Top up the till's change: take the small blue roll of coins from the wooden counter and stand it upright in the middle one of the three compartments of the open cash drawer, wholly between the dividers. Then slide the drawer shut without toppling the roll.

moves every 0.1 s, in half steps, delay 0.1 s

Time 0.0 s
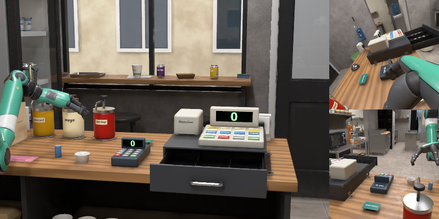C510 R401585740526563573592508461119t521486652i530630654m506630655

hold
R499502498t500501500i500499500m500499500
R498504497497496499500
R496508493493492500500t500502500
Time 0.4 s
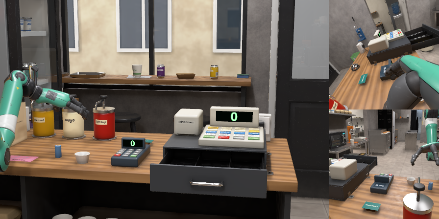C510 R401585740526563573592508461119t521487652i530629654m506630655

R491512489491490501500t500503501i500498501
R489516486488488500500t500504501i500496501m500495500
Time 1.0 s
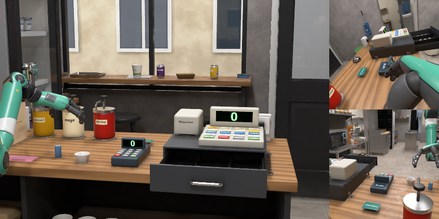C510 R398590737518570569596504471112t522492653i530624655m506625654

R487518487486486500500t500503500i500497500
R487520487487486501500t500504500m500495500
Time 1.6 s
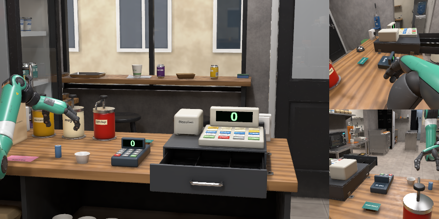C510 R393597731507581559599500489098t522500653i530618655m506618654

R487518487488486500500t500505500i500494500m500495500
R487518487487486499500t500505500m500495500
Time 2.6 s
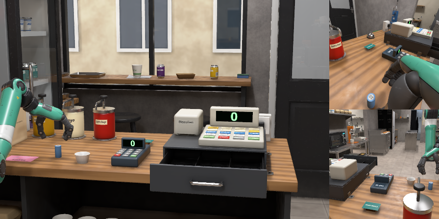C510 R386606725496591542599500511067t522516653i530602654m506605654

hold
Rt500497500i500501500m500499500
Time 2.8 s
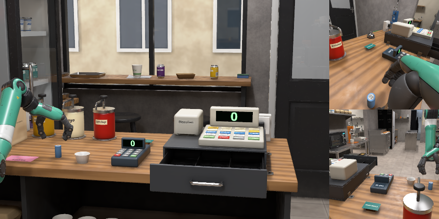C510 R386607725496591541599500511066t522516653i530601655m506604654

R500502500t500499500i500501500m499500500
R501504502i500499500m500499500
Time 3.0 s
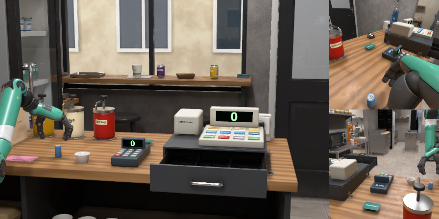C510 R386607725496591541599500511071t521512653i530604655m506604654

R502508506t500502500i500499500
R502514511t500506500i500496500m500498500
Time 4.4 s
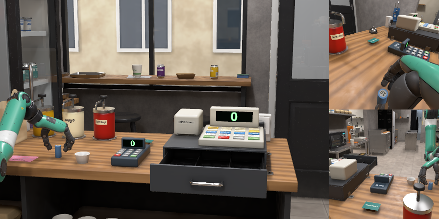C510 R387621734496591541599500510045t522525653i529590655m506590655

Rt500502500i500499500m500499500
Rt500504500i500498500m500498500
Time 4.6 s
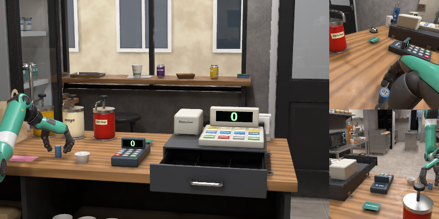C510 R387623735496591541599500510043t522526653i529589654m506590654

Rt500506499i500496500m500497500
R500500500t500504500i500496500m500496500
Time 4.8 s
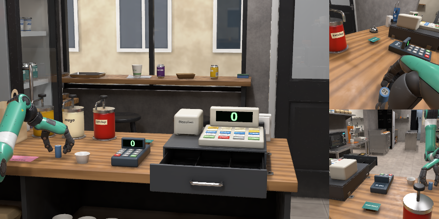C510 R387623735496591541599500510040t522528653i529588654m506589654

Rt499504500i500496500m500495500
Ri500496500m500496500
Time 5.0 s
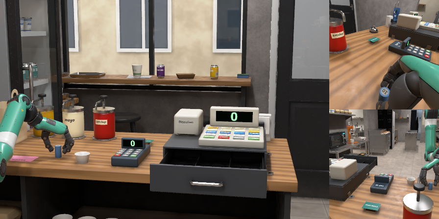C510 R387623735496591541599500510034t522532653i529585654m506586654

Rt500503500i500496500m500495500
Rt500504500i500496500m500495500
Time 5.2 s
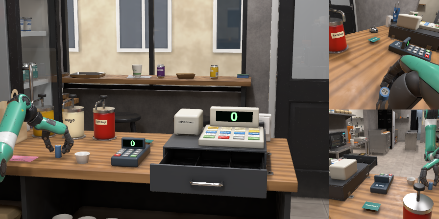C510 R387623735496591541599500510030t521533653i529583654m506583654

Ri500496500m500495500
Rt500504500i500496500m500495500
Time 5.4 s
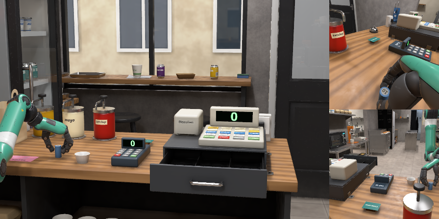C510 R387623735496591541599500510027t521534653i529581654m506581654

Rt500504500i500501500m500495500
Rt500499500i501500500m499500500
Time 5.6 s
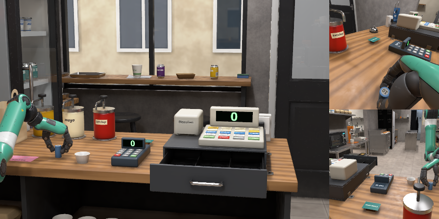C510 R387623735496591541599500510022t521536653i529579655m506578654

Rt500505499i500496499m500499499
Rt501510497i500492498m500498498
Ri500493498
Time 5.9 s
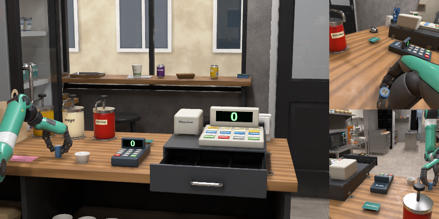C510 R387623735496591541599500510021t521537653i530579654m506577654

Rm500497499
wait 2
R500484500
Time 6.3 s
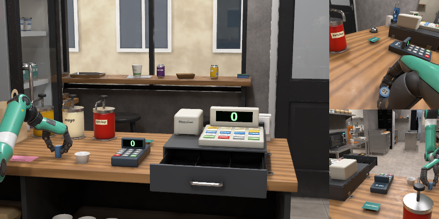C510 R387623735496591541599500510019t522538653i530578654m505577654

R502464499
R508440495t501510498i499493498
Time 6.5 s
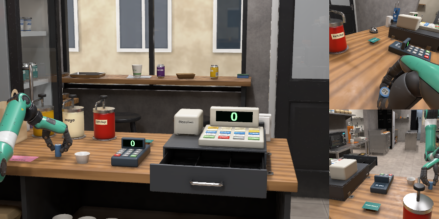C510 R387621735496591541599500510019t522538653i530578654m505577654

R522424486500502500500m501497499
R544424472500508500500t501512497i499492498m501496499
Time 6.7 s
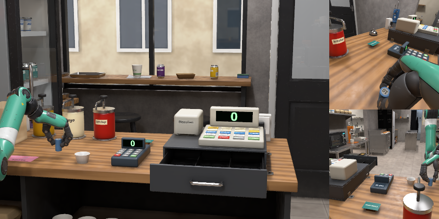C510 R388616734496591541599500510019t522538653i530578654m505577654

R562434460500514500500t501513497i500491498
R576446452500518500500
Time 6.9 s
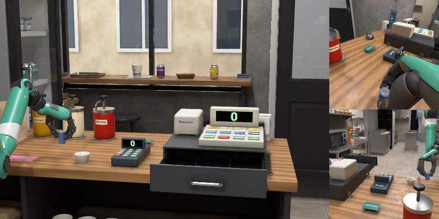C510 R392607732497591542600500507019t521538653i530578654m506577654

R581454448500520500500t501513496
R583460447498520501500
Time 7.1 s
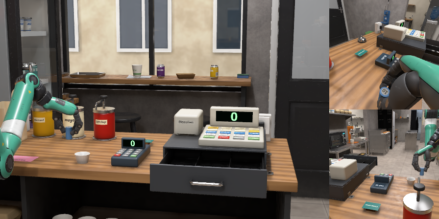C510 R401601726499591542600500501019t521538653i530578655m506577654

R584466446497520499500
R588474444499520498500
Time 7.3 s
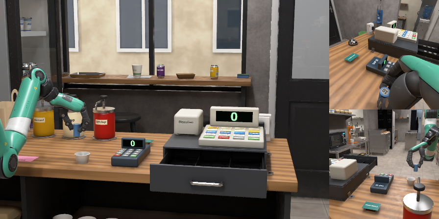C510 R412596719503591542600501492019t521538653i530578655m506577654

R589484443499522498500
R589490443499522498500
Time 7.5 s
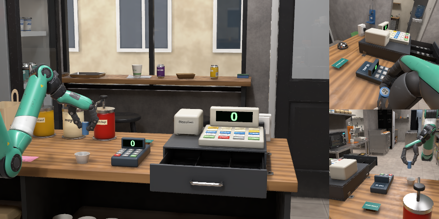C510 R422593713506591542599501484019t521538653i530578655m506577654

R589494443499522498500
R589498443499522498500
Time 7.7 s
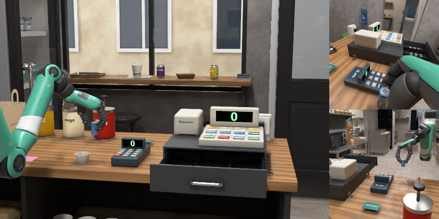C510 R432593706509591541597501476019t521538653i530578655m506577654

R589500443499522498500
R589498443500522500500
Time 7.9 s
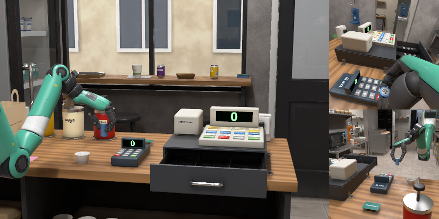C510 R440593702512591540595501470019t521538653i530578655m506577654

R589498443500522500500
R589498443499520498500
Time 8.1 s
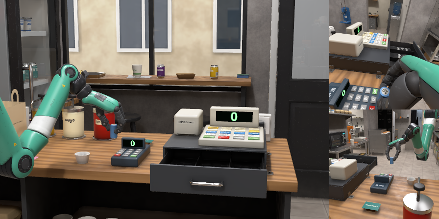C510 R450593695515591539593501462019t521538653i530578655m506577654

R589500443499520498500
R589500443501520497500
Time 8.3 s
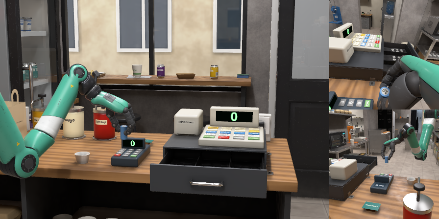C510 R463593687518591537589501454019t521538653i530578655m506577654

R589498443501520497500
R589498443499520498500
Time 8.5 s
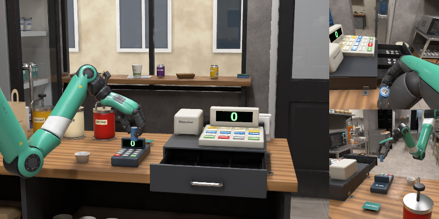C510 R470593683520591537586501449019t521538653i530578655m506577654

R589498443499520498500
R589498443499518498500
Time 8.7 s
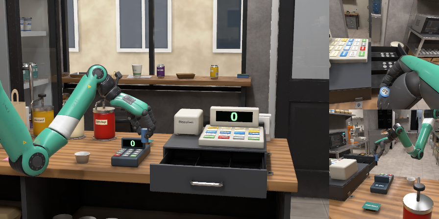C510 R483593675524591534581501441019t521538653i530578655m506577654

R589498443499516498500
R589500443499516498500
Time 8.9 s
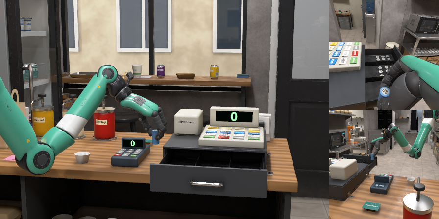C510 R493593668526591533577501436019t521538653i530578655m506577654

R591502445499516498500
R589506446501516497500
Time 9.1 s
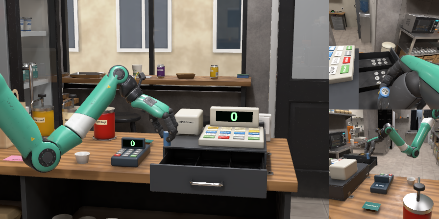C510 R503593662527591531573501432019t521538653i530578655m506577654

R588510444501516497500
R588518444499514498500
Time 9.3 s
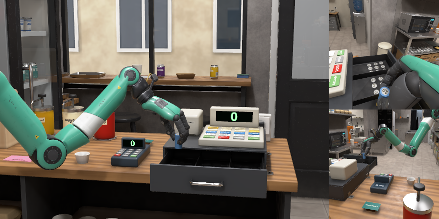C510 R513594655530591529569501427019t521538653i530578655m506577654

R585526448499512498500
R577528453501512497500
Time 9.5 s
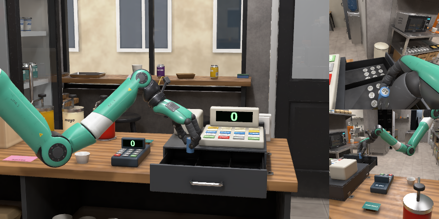C510 R521596651530591528566501425019t521538653i530578655m506577654

R567526460501510497500
R548522472499506498500
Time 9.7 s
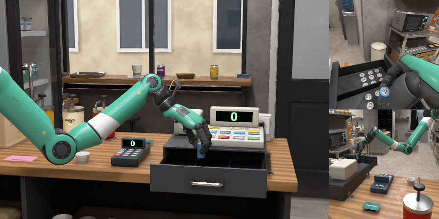C510 R530599645532591527562501422019t521538653i530578655m506577654

R529514482499504498500
R512506492
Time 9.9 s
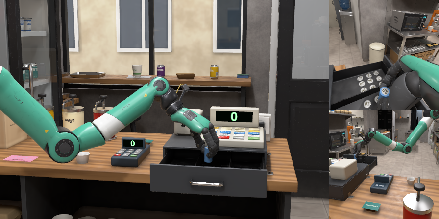C510 R535602641532591526560501420019t521538653i530578655m506577654

hold
hold
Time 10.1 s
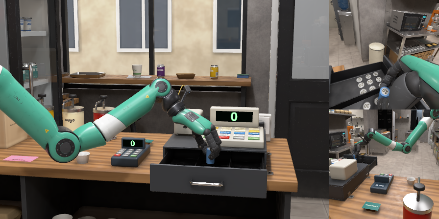C510 R537603640533591525560501420019t521538653i530578655m506577654

hold
hold
R498512501t502512497m500495498
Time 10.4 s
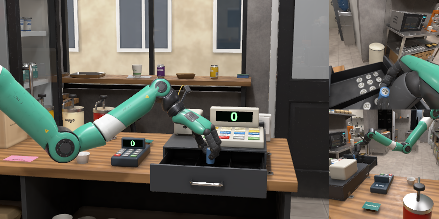C510 R537603640533591525560500420019t521538653i530578655m506577654

R498528501
R496544500
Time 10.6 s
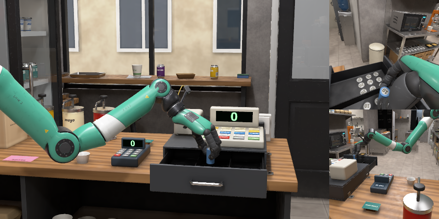C510 R537603640533591525560500420019t521538653i530578655m506577654

R494552499
R497548499
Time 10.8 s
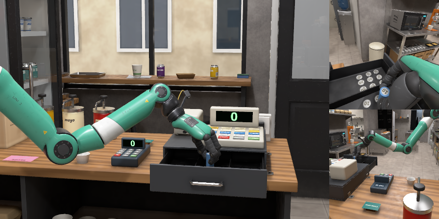C510 R537608640533591525560500420018t522538653i530578655m506576654

R498538501
R498526501
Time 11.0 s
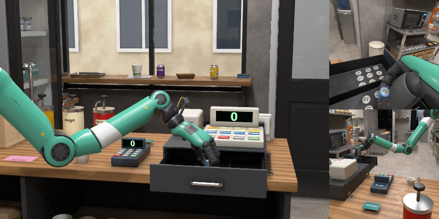C510 R536613640533591525560500420018t522538653i530578655m506576654

R500518500t501509498i499493498m500497499
R499508498t500503499i500498499m500499499
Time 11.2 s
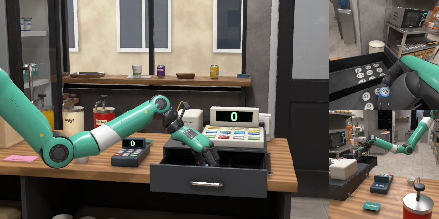C510 R536618641533591525560500420018t522538653i530578655m506576654

R499502498t500499500i500501500m500501500
Rt500499500i500501500m500502500
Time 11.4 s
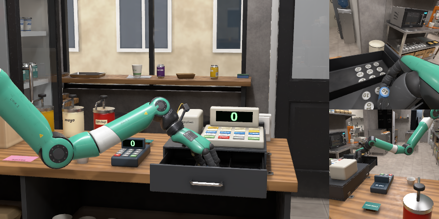C510 R536619641533591525560500420019t522537653i530578655m506576654

Rt500499500i500502500m500502500
Rt500498500i500503500m500503500
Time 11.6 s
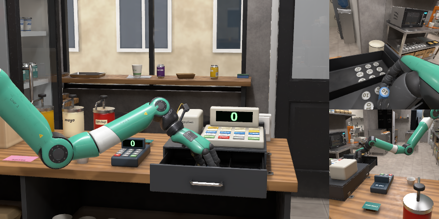C510 R536619640533591525560500420022t521536653i530579655m506577654

Rt500494500i500506500m500507500
Rt500489500i500511500m500512500
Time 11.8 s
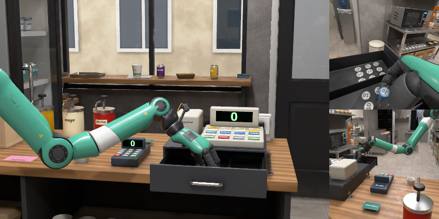C510 R536619640533591525560500420025t521535653i530581655m506579654

Rt500491500i500509500
Rt500495500
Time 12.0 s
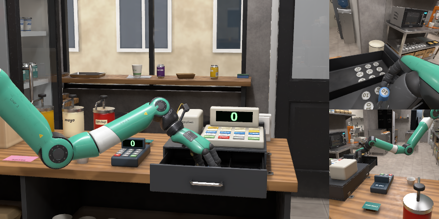C510 R536619640533591525560500420039t521528653i530588655m506587654

Ri500501500
hold
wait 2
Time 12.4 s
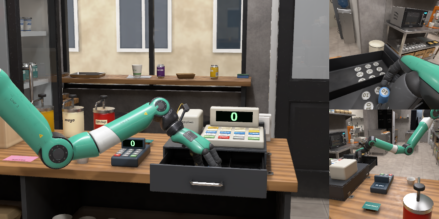C510 R536619640533591525560500420045t521525653i530591655m506591654

R500484500
R500466500
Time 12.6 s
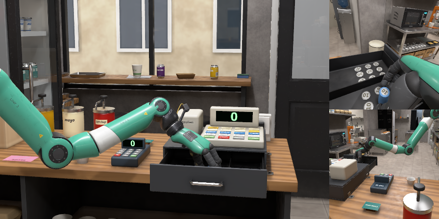C510 R536619640533591525560500420045t521525653i530591655m506591654

R500444500
R498428497
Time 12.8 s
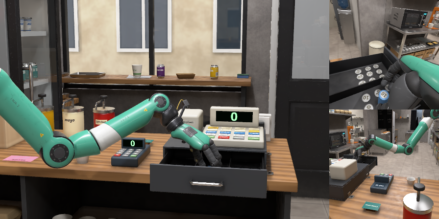C510 R536614640533591525560500420045t521525653i530591655m506591654

R484426482500496500500
R467436464500488500500
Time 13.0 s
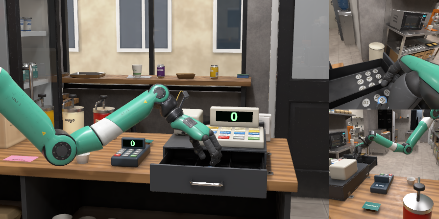C510 R535605640534591525560500420045t521525653i530591655m506591654

R447462443500480500500
R433488429500472500500
